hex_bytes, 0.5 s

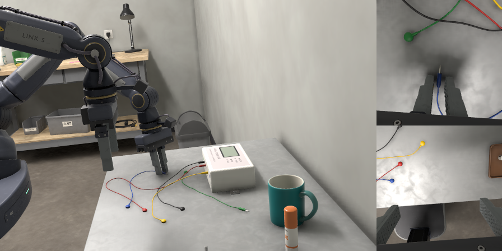R -198 297 865, 0 100 0, 8 0 -100, 110. L -130 478 1213, 12 98 -13, -72 0 -70, 15. Camera 491, -3 27 96, 100 10 0

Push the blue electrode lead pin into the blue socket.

8008008008008008000008018048048027FF801FFF
